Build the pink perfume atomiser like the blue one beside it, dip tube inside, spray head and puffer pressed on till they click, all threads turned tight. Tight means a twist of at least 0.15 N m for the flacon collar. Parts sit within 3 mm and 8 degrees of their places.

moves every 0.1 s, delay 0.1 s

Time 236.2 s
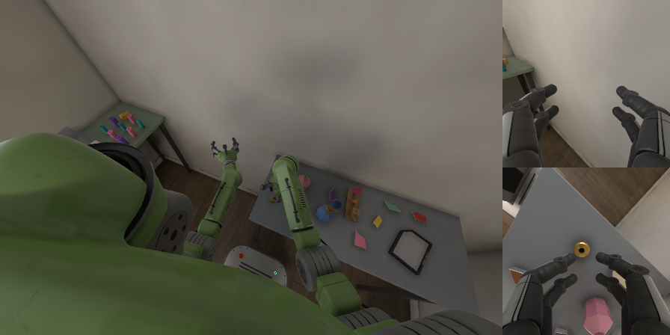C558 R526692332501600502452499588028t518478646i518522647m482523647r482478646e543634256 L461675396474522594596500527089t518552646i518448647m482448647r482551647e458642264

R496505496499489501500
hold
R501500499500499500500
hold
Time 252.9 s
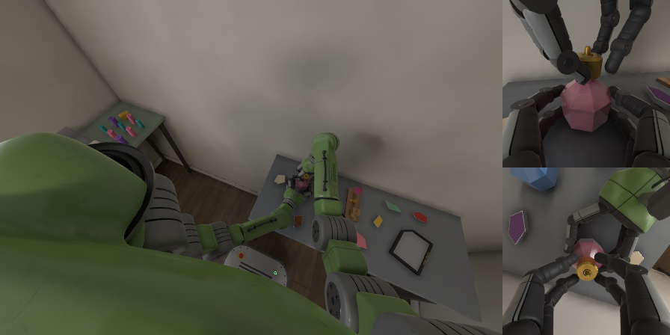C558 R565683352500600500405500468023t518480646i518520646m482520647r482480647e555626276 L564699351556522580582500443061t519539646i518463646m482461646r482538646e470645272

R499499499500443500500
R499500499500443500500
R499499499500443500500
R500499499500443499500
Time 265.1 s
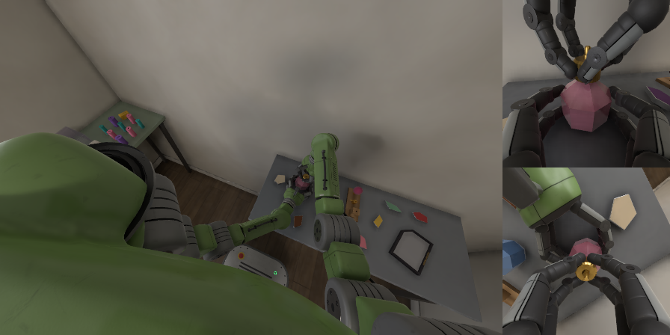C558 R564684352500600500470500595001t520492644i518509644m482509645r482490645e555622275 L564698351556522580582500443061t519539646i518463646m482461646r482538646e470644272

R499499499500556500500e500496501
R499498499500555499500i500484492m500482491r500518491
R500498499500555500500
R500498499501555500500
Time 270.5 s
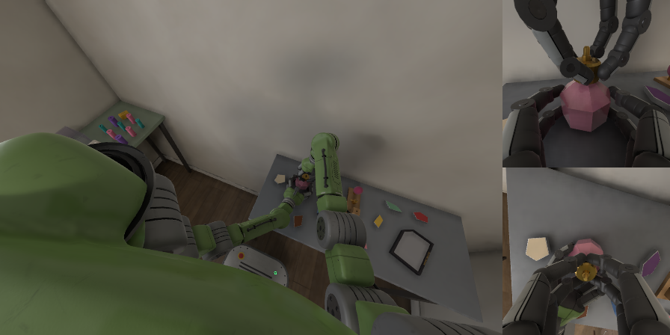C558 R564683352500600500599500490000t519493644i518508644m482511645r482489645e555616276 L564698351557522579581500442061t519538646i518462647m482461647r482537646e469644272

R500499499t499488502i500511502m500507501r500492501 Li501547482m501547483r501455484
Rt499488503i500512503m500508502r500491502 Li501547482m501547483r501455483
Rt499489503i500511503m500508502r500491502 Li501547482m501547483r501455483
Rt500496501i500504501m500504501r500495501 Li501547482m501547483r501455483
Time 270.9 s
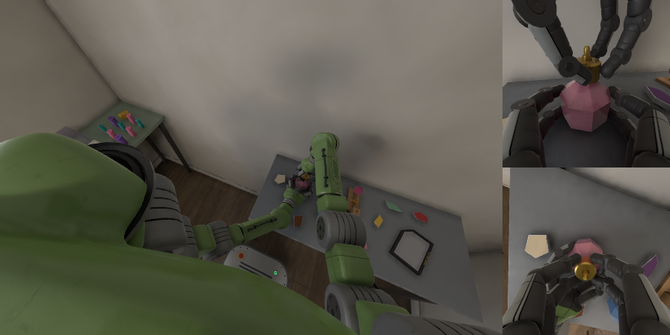C558 R564683352500600500600500494020t518482646i518518646m482518646r482482646e555616276 L564698351556522580582500443061t519538646i518462647m482461647r482537646e470644272

Rm500501500r500499500 Li501547482m501547483r501455484
R499497499t500501500i500499500 Li501547482m501547483r501455484
R499487499t500501500 Li501547482m501547483r501455484
R500477499 Li501547482m501547483r501455484
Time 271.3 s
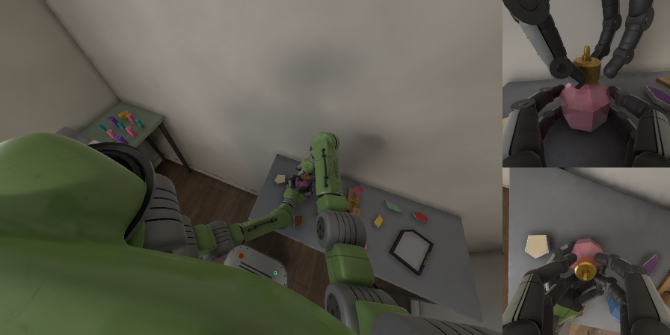C558 R564682352500600500600500493024t518480647i518520647m482520647r482480647e555615276 L564698351556522580582500443061t519538646i518462647m482461647r482537646e470644272

R502470498501500499500 Li501547482m502547483r502455484
R506471496502501499500 Li501547482m502547483r502455484
R521482490506503498500 Li502547482m502547483r502455484
R536495484510505496500 Li502547482m502547483r502455484
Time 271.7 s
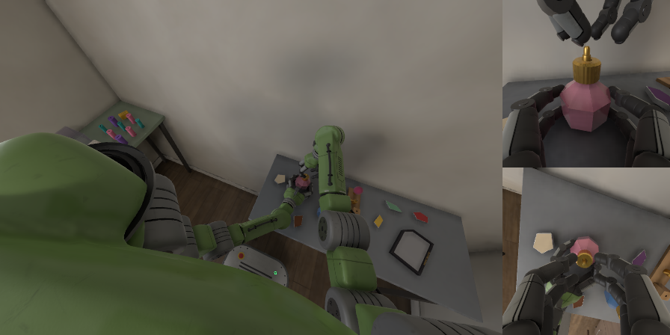C558 R566671352501600503600499492024t518480647i518520647m482520647r482480647e556613272 L564698351556522580582500443061t519538646i518462647m482461647r482537646e470644272

R546506479512507495500 Li502547482m502547483r502455484
R548510479513508495500 Li502547482m502547483r502455484
R548512479514508495500e504525465 Li502547482m502547483r502455484e501499500
R548512479514507495500 Li502547482m502547483r502455484
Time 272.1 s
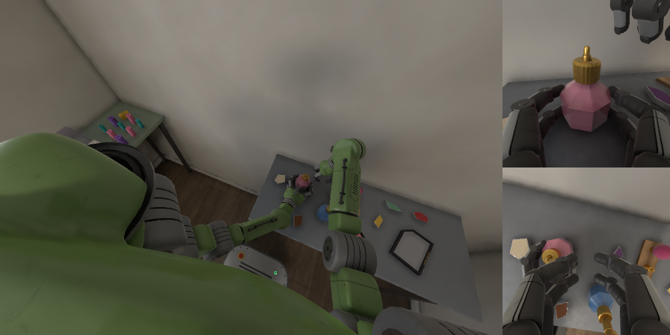C558 R588674344509597522598495480023t518480647i518520647m482520647r482480647e559622257 L564698352556522580582500443061t519538646i518462647m482461647r482537646e470644272

R547512479514507495500 Li502547482m502547483r502455484
R547512479515507495500 Li502547482m502547483r502455484
R548512479515507496500 Li502547482m502547483r502455484
R547513480515507496500 Li502547482m502547483r502455484
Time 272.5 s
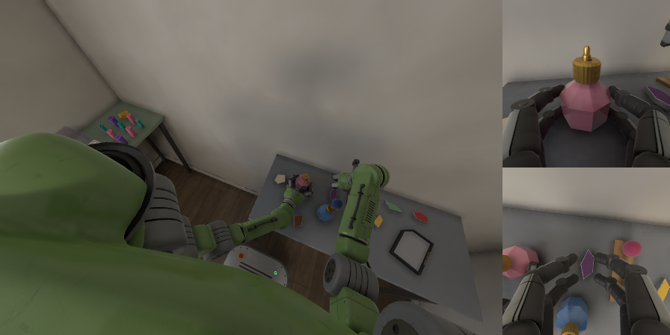C558 R606679337516591538596495471023t518480647i518520647m482520647r482480647e559629245 L564698352556522580582500443061t519538646i518462647m482461647r482537646e470643272

R542513482514507497500 Li502547482m502547483r502455484
R536513484513506497500 Li502547482m502547483r502455484
R525512489510505498500 Li502547482m502547483r502455484
R515510493507503498500 Li502547482m502547483r502455484
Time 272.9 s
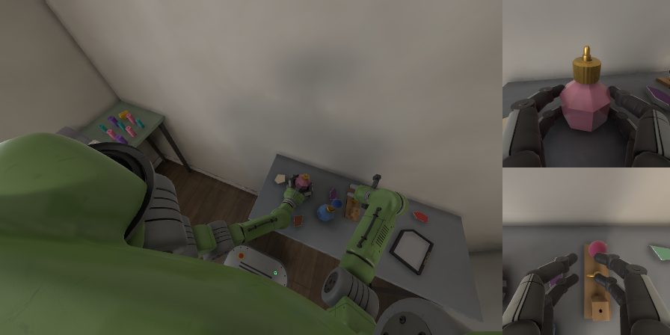C558 R624684331523582553592499462023t518480647i518520647m482520647r482480647e559633239 L564698352556522580582500443061t519538646i518462647m482461647r482537646e470643272

R506505497 Li502547482m502547483r502455484
R501502498 Li502547482m502547483r502455484
Li502547482m502547483r502455484
Li502547482m502547483r502455484
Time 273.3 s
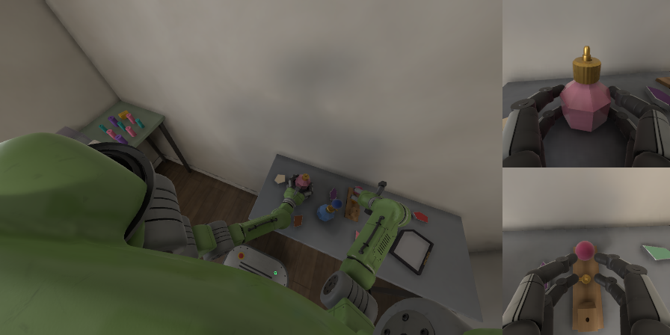C558 R626686330525579556592499460023t518480647i518520647m482520647r482480647e558634238 L564698352556522580582500443061t519538646i518462647m482461647r482537646e470643272

Li502547482m502547483r502455484
Li502547482m502547483r502455484
Li502547482m502547483r502455484
Li502547482m502547483r502455484
R499500500 Li502547482m502547483r502455484
R498507499501500500500 Li502547482m502547483r502455484
R498514499 Li502547482m502547483r502455484
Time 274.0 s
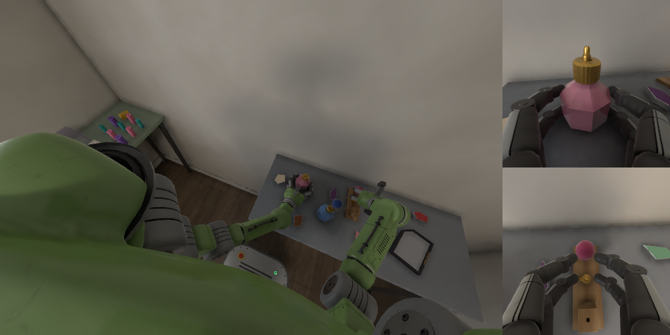C558 R626687330525579556592500460023t518480647i518520647m482520647r482480647e558634238 L564698352556522580582500443061t519538646i518462647m482461647r482537646e470643272

R498513499 Li502547482m502547483r502455484
R499507500 Li502547482m502547483r502455484
Li502547482m502547483r502455484
R499500499 Li502547482m502547483r502455484
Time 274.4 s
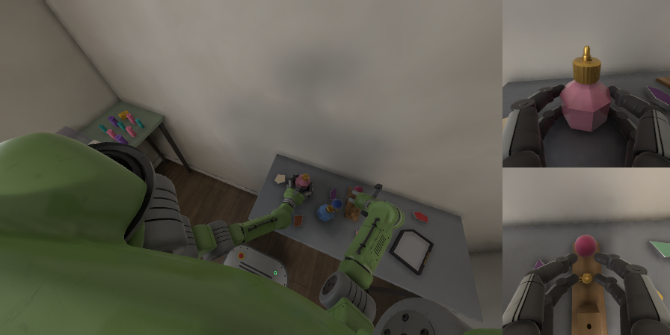C558 R626691330525579557592500460023t518480647i518520647m482520647r482480647e558635238 L564698352556522580582500443061t519538646i518462647m482461647r482537646e470643272

R499499499 Li502547482m502547483r502455484
Li502547482m502547483r502455484
Li502547482m502547483r502455484
Li502547482m502547483r502455484
Li502547482m502547483r502455484
Li502547482m502547483r502455484
Rt500504500i500497500m500497500r500504500 Li502547482m502547483r502455484
R499500499t500506500i500494500m500495500r500506500 Li502547482m502547483r502455484
R500500499500501501500t500506500m500495500 Li502547482m502547483r502455484
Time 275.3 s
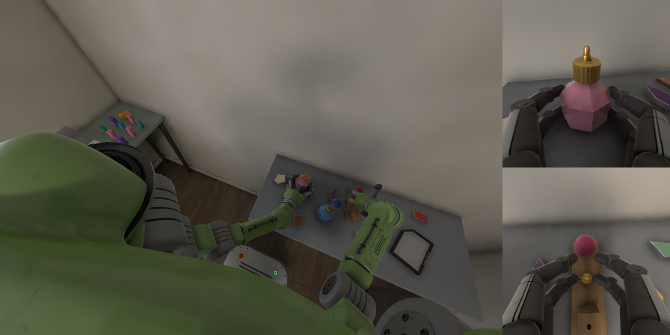C558 R626692330525579557592500460018t518483647i518517647m482518647r482483647e558635238 L564698352556522580582500443061t519538646i518462647m482461647r482537646e470643272

R500500499t500506500i500494500m500494500r500506500 Li502547482m502547483r502455484
R499499499500500500500t500506500i500494500m500494500r500506500 Li502547482m502547483r502455484
Rt500506500i500494500m500494500r500506500 Li502547482m502547483r502455484
Rt500506500i500494500m500494500r500506500 Li502547482m502547483r502455484
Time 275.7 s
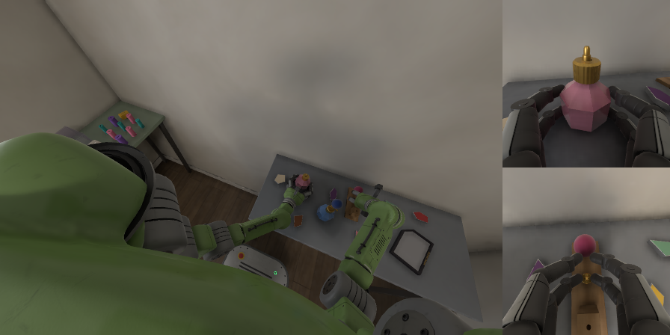C558 R626692330524579556592500460003t518491647i518510647m482511647r482489647e558635238 L564698352556522580582500443061t519538646i518462647m482461647r482537646e470643272

Rt500505500i500494500m500494500r500506500 Li502547482m502547483r502455484
Rt500504498i500495497m500494497r500506497 Li502547482m502547483r502455484
Rt500511493i500484491m500482490r500518490 Li502547482m502547483r502455484
Rt500513491i500480488m500478487r500522487 Li502547482m502547483r502455484
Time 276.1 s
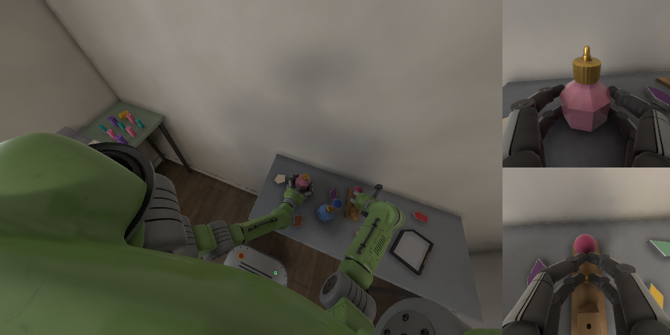C558 R626692330524579556592500460000t518495645i518506645m482510647r482490647e558635238 L564698352556522580582500443061t519538646i518462647m482461647r482537646e470643272

Rt500506497i500491496m500488494r500512494 Li502547482m502547483r502455484
R499498500t500500499i500498499m500494497r500506497 Li502547481m502547483r502455484
R499497499i500499499 Li502547481m502547483r502455484
R499494499 Li502547482m502547483r502455484
R499485500 Li502546482m502547483r502455484
R498476502 Li502546482m502547483r502455484
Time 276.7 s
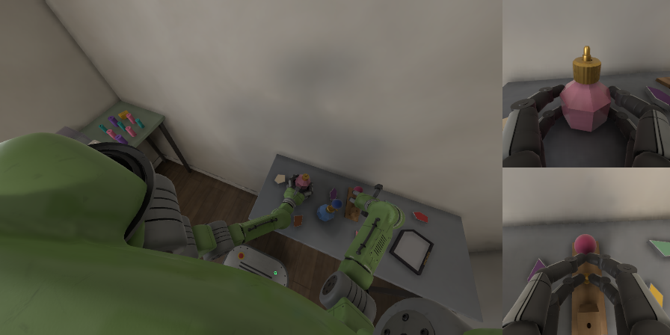C558 R626689330525579556592500460000t518494645i518507645m482510647r482490647e558635238 L564698352556522580582500443061t519538646i518462646m482461647r482537646e470643272

R498481501 Li502547482m502547483r502455484
R498492500t500502500 Li502547482m502547483r502455484
Li502546482m502547483r502455484
Li502546482m502547483r502455484
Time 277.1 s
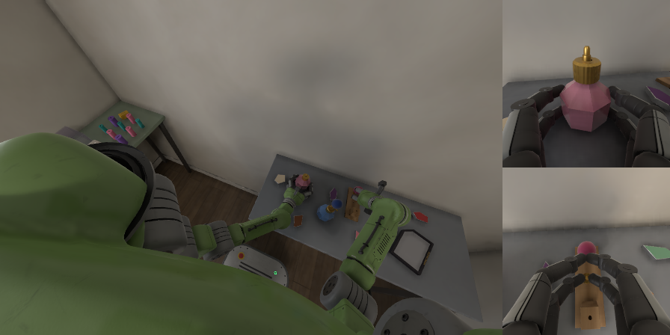C558 R626685331524579556592500460000t518494646i518507645m482510647r482490647e558634238 L564698352556522580582500443061t519538646i518462646m482461647r482537646e470643272

Ri500497499 Li502546482m502547483r502455484
R496496504 Li502547482m502547483r502455484
R485487517 Li502547482m502547483r502455484
R473480530 Li502547482m502547483r502455484
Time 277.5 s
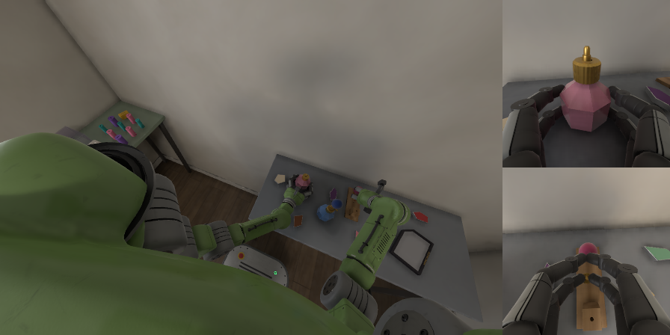C558 R623683334524579557592501460000t518494646i518507646m482510647r482490647e558633239 L564698352556522580582500443061t519538646i518462646m482461647r482537646e470643272

R465479537 Li502546482m502547483r502455484
R460481538t500502499i500496499 Li502546482m502547483r502455484
R456482534 Li502546481m502547482r502455484
R453482529 Li502547481m502547482r502455484
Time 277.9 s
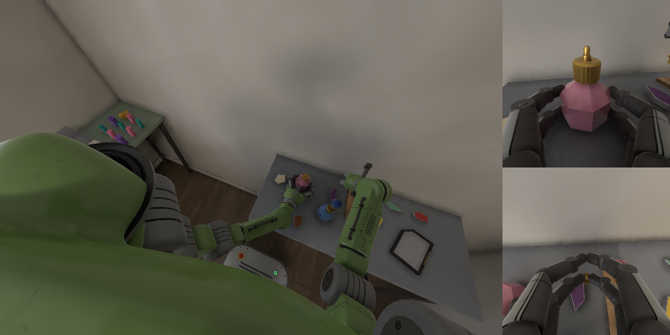C558 R605674350525579556591500459000t518494646i518507646m482510647r482490647e557631244 L564698352555522580582500443061t519539646i518462646m482461646r482537646e470643272

R450481523 Li502546482m502547483r502455484
R447481516 Li502546482m502547483r502455484
R445482509 Li502546482m502547483r502455484
R446483504 Li502546482m502547483r502455484
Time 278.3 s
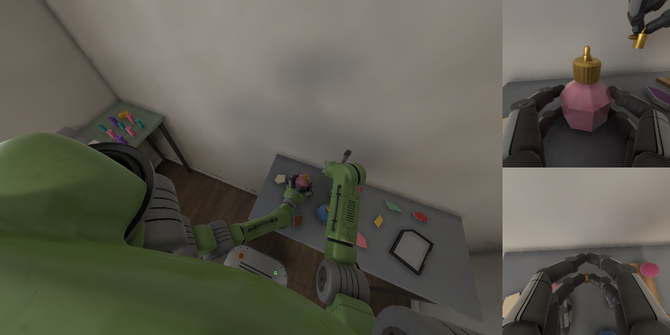C558 R586667356525579556591500459000t518494646i518507646m482510647r482490647e553629246 L564698352555522580582500443061t519539646i518462646m482461646r482537646e470643272

R448486499e490501496 Li502546482m502547483r502455484e500499500
R455490496 Li502546482m502547483r502455484
R467498496 Li502546482m502547483r502455484
R480503498 Lt499468490i502546482m502547483r502455484
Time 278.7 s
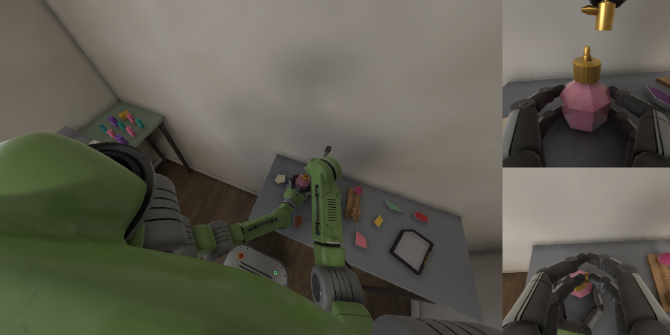C558 R567664355525579557591500460000t518494646i518507646m482510647r482490647e550629244 L564698352556522580582500443061t519539646i518462646m482461646r482537646e471643272

R491504499 Li502546482m502547483r502455484
R497502499 Li502546482m502547483r502455484
Li502546482m502547483r502455484
Li502546482m502547483r502455484
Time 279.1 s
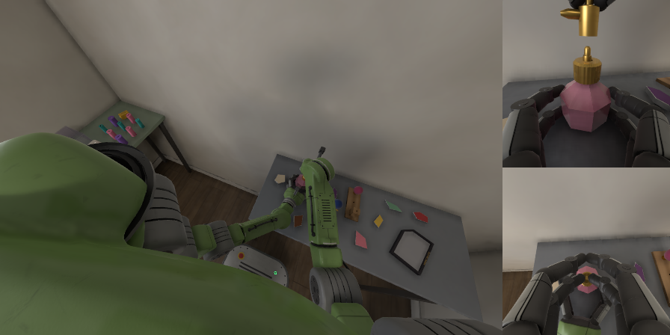C558 R565665355525579556592500460000t518494646i518507646m482510647r482490647e549629243 L564698352556522580582500443061t518539646i518462646m482461646r482537646e470643272

Li502546482m502547483r502455484
Li502546482m502547483r502455484
Li502546482m502547483r502455484
Li502546482m502547483r502455484
Li502546482m502547483r502455484
Li502546482m502547483r502455484
R500500499 Li502546482m502547483r502455484
R500502499 Li502546482m502547483r502455484
R500503499 Li502546482m502547483r502455484
R499504500 Li502546482m502547483r502456484
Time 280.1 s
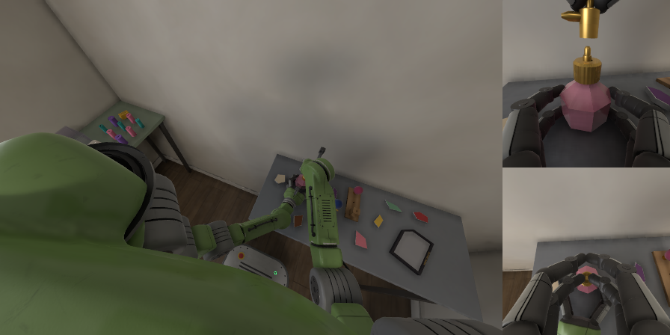C558 R565666355525579556592500460000t518494646i518507646m482510647r482490647e550629243 L564698352556522580582500443061t518539646i518462646m482461646r482537646e471643272

R499504500 Li502546482m502547483r502456484
R499504499 Li502546482m502547483r502455484
R500504499 Li502546482m502547483r502455484
R500504499 Li502546481m502547482r502455484
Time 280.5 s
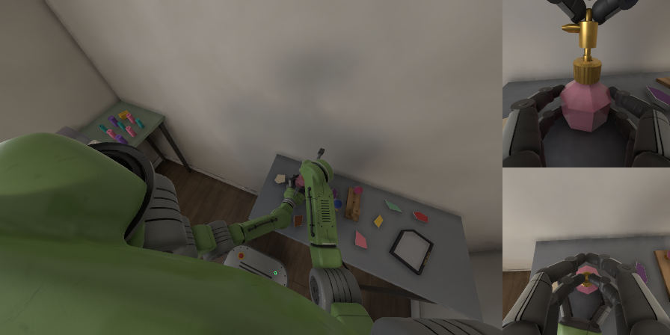C558 R565668355525579557592500460000t518494646i518507646m482510647r482490647e550630243 L564698352556522580582500443061t518539646i518462646m482461646r482537646e471643272

R500504499m500494498 Li502546481m502547482r502456484
R500504498 Li502546482m502547483r502455484
Li502546482m502547483r502455484
Li502546482m502547483r502455484
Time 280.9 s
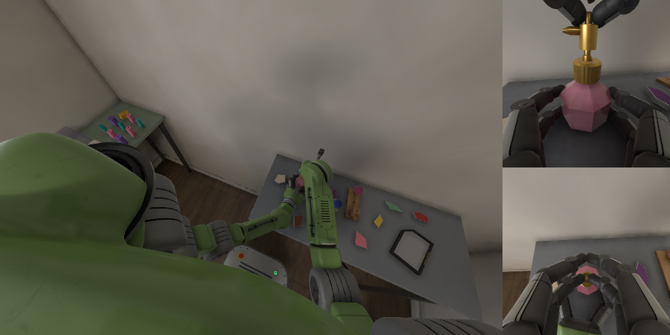C558 R565668355525579557592501460000t518494646i518507646m482510647r482490647e550630243 L564698352556522580582499443060t518539646i518462646m482461646r482537646e471643272

Li502546481m502547482r502455484
R500504498 Li502546481m502547482r502456484
R500508498 Li502546481m502547482r502455484
R500512497 Li502546482m502547483r502455484
R500516495 Li502546482m502547483r502455484
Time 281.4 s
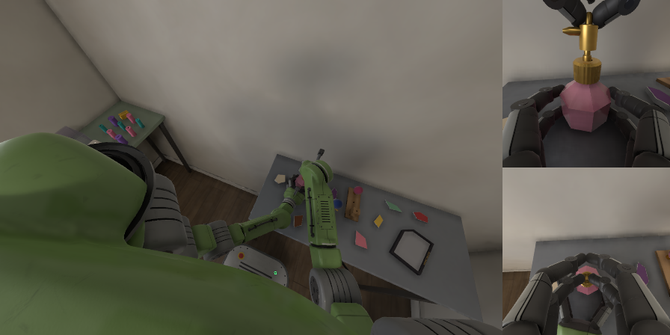C558 R565668355524578557592501460000t518494646i518507646m482510647r482490646e550630243 L564698352556522580582499443060t518539646i518462646m482461646r482537646e471643273

R500518495 Li501546482m501547483r502455484
R500522495 Li501546481m501547482r501455484
R500521495 Li501546481m501547482r501455484
Li501546481m501547482r501455484
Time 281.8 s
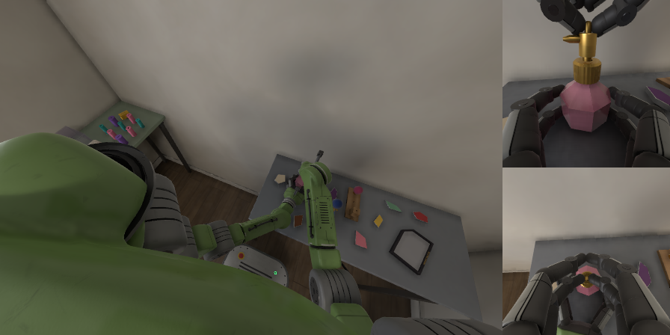C558 R565670356525577558592501460000t518494646i518507646m482511646r482490646e550631243 L564698352555522580582499443060t518539646i518462646m482461646r482537646e471643273

R500519495 Li501546481m501547482r501455484
R501514496r500506499 Li501546482m501547483r501455484
R501508497 Li501546481m501547482r501455484
R501501498 Li501546481m501547482r501455484
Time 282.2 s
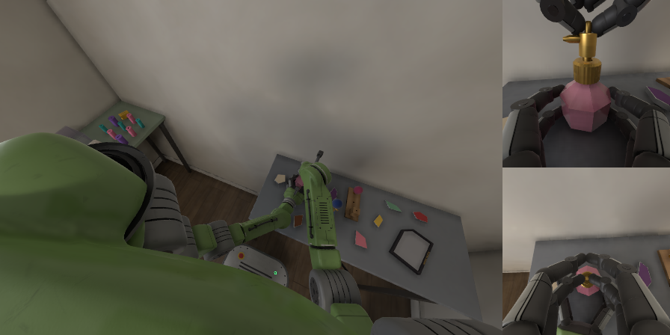C558 R565670356524578558592501460000t518494646i518507646m482511646r482490646e550630243 L564698352555522580582499443060t518539646i518462646m482461646r482537646e471643273

R501496499 Li501546482m501547483r501455485
R500496499 Li501546482m501547483r501455484
hold
hold
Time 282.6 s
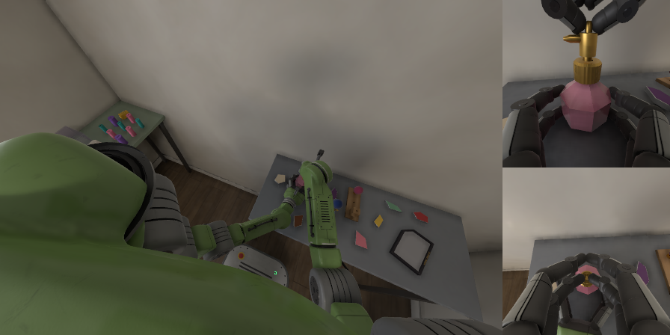C558 R565669355524579556592500460000t518494646i518507646m482510647r482490647e549630243 L564698352556522580582500443060t518539646i518462646m482461646r482537646e470643272

hold
R499499499t500499500i500500499m500497498r500503498
Rt500491500i500508500m500505499r500495499
Rt500484501i500516501m500513500r500487500
Rt500484500i500517501m500514500r500485500
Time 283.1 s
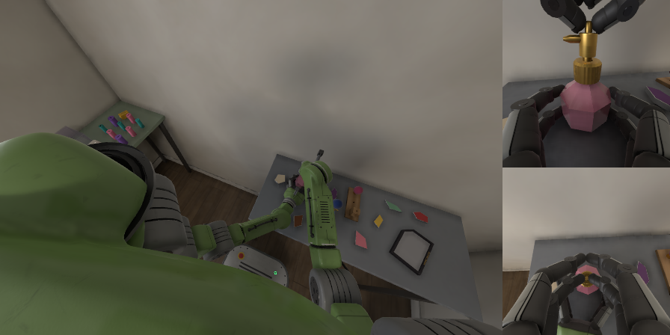C558 R565669355525579557592500460005t518489646i518510646m482512646r482489646e550630243 L564698352556522580582500443060t518539646i518462646m482461646r482537646e470643272

R500500499
Rr500494500
R500498499t500498500
R500488499
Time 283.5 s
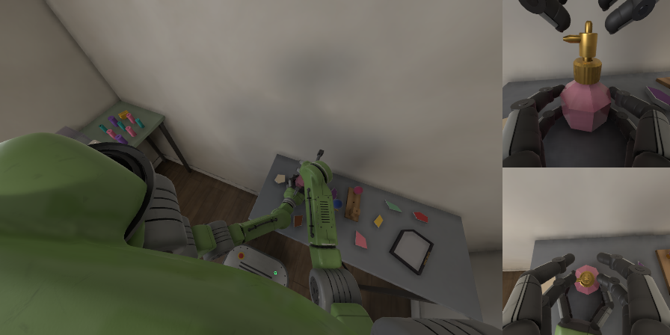C558 R565669355525579557592500460033t518475646i518525646m482525646r482475646e550630243 L564698352556522580582500443060t518539646i518462646m482461646r482537646e470643272

R501478499499499499500
R508476497496492494500
R517482495492484489500
R529494492486473483500
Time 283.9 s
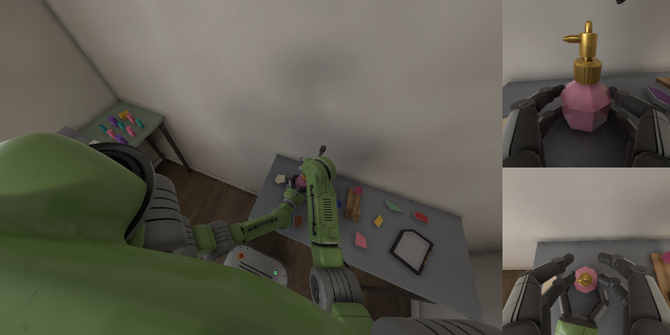C558 R569661354525580555595491471034t518475646i518525646m482525646r482475646e550628244 L564698352556522580582500443060t518539646i518462646m482461646r482537646e471643272

R538505491482465478500
R542512490481460476500
R542514489481459477500
R541514489480458478500
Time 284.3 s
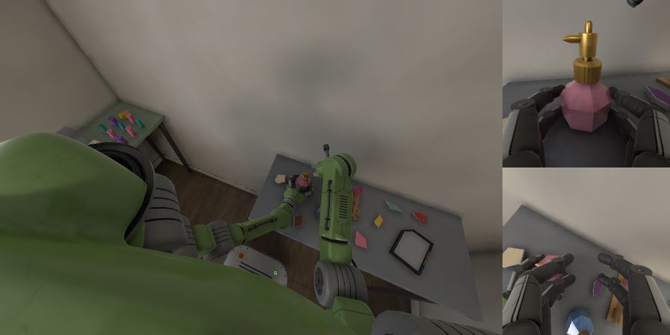C558 R586665350524585547587460528034t518475646i518525646m482525646r482475646e554627247 L564698352556522580582500443060t518539646i518462646m482461646r482537646e470643272

R541513489480457479500
R542514489481457480500
R542514489481456481500
R542513489481456482500
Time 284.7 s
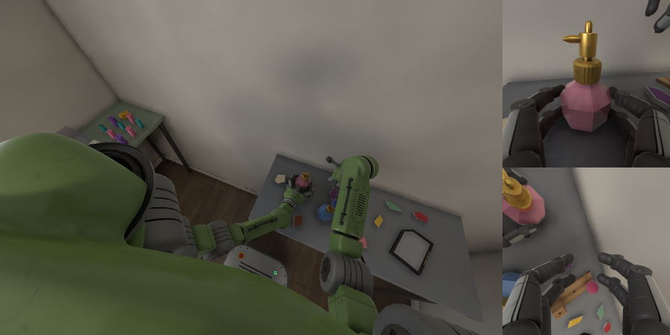C558 R601670347523589538547455576034t518475646i518525646m482525646r482475646e559627252 L564698352556522580582500443060t518539646i518462646m482461646r482537646e470643272

R541513490481455483500
R541514490481455485500
R540514490482455486500
R535514491483458488500
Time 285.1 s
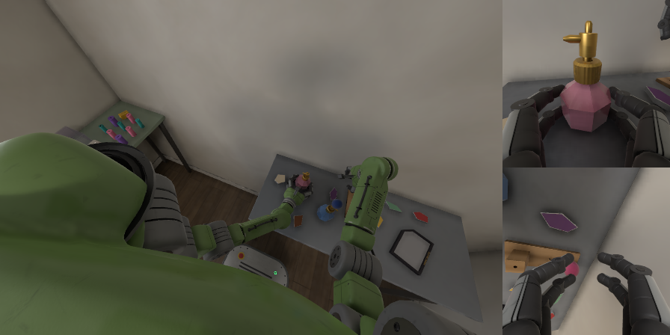C558 R621677342522593528472479594034t518475646i518525646m482525646r482475646e567626259 L564698352556522580582500443060t518539646i518462646m482461646r482537646e470643272

R528513492485463490500
R518510494489473493500
R510507496493482495500
R503504498497491497500
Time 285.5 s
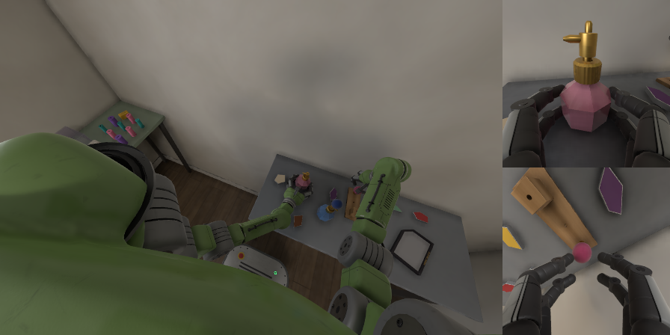C558 R630682340522595521435498576034t518475646i518525646m482525646r482475646e572625262 L564698352556522580582500443060t518539646i518462646m482461646r482537646e470643272

R500501499499496499500
hold
hold
hold
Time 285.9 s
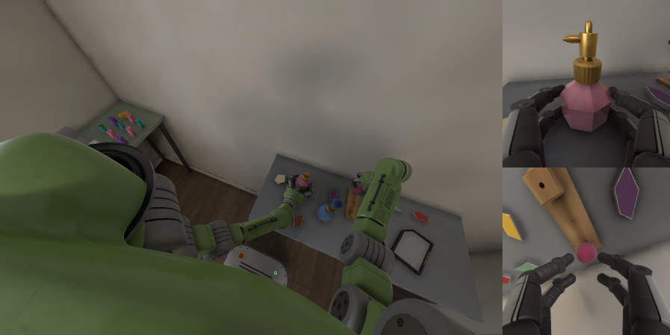C558 R630683340522595521432500573034t518475646i518525646m482525646r482475646e573625263 L564698352556522580582500443060t518539646i518462646m482461646r482537646e470643272

R499509500500501499500
R498518500
R498520499
R499514499
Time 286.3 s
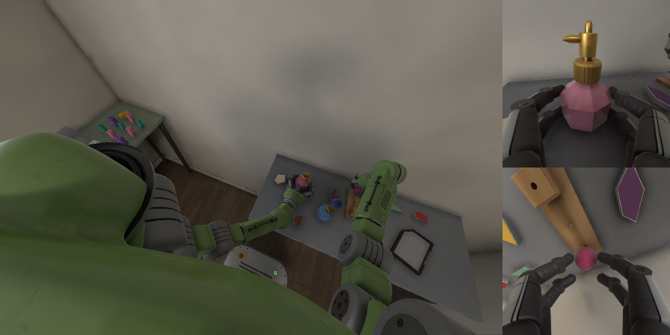C558 R630689340523595521433500574034t518475646i518525646m482525646r482475646e572627263 L564698352556522580582500443060t518539646i518462646m482461646r482537646e470643272

R499510499
R499505499
R499502499
hold
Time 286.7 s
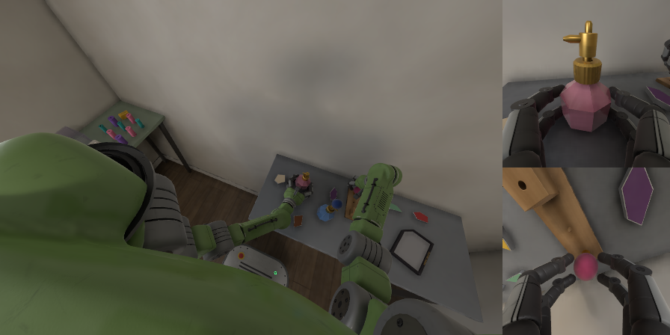C558 R630692340523595521433500574034t518475646i518525646m482525646r482475646e572627263 L564698352556522580582500443060t518539646i518462646m482461646r482537646e470643272

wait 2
R499500499t500504500i500495500m500495500r500504500
R499501499
Rt500504500r500504500
Rt500504500i500495500m500495500r500504500
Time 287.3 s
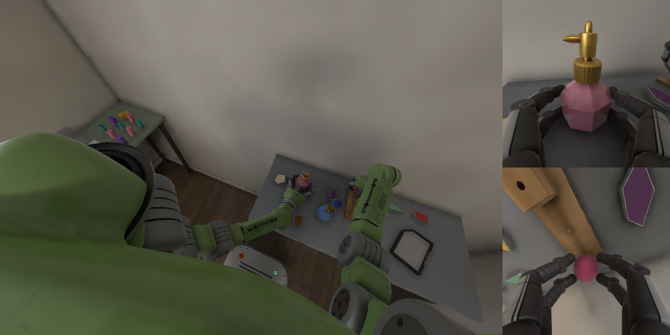C558 R630693340523595521433500574026t518479646i518521646m482521646r482478646e572628263 L564698352556522580582500443060t518539646i518462646m482461646r482537646e470643272

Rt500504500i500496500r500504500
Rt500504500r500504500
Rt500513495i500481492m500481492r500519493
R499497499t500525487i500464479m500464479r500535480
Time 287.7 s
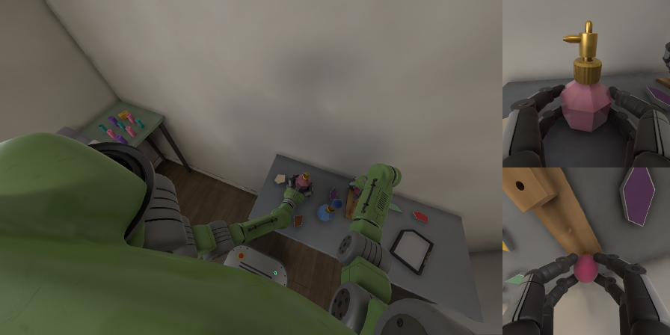C558 R630692340523595521433500574018t518483646i518517646m482517646r482482646e572628263 L564698352556522580582500443060t518539646i518462646m482461646r482537646e470643272

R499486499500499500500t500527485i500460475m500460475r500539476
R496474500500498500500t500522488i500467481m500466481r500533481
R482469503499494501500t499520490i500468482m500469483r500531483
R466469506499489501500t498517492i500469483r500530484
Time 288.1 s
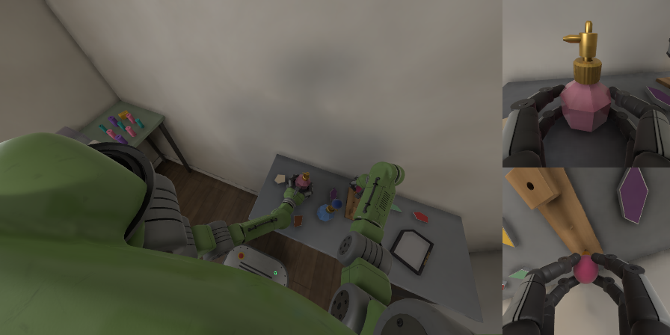C558 R629686340523595521431500573010t521488643i518515645m482514645r482484645e571626262 L564698352556522580582500443060t518539646i518462646m482461646r482537646e470643272

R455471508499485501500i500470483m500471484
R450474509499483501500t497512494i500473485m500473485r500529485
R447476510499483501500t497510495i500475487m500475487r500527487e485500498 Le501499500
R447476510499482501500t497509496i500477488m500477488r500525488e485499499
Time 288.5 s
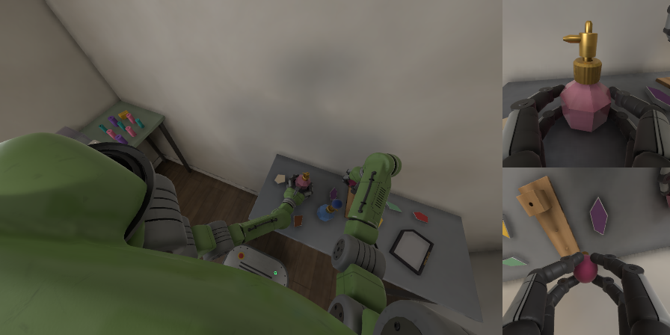C558 R608673344516596525416500554008t521490643i518514645m482514645r482483645e564626260 L564698352556522580582500443060t518539646i518462646m482461646r482537646e470643272

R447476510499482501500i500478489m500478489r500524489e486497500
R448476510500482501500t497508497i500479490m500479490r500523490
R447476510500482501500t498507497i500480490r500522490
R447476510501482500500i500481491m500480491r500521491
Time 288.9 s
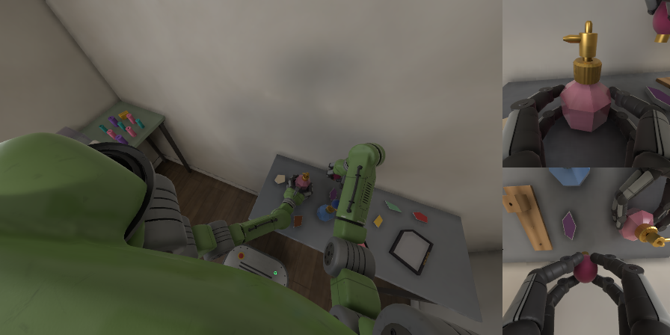C558 R588665347510596527406500534008t521489643i518514645m482514645r482483646e559625259 L564698352556522580582500443060t518539646i518462646m482461646r482537646e471643272

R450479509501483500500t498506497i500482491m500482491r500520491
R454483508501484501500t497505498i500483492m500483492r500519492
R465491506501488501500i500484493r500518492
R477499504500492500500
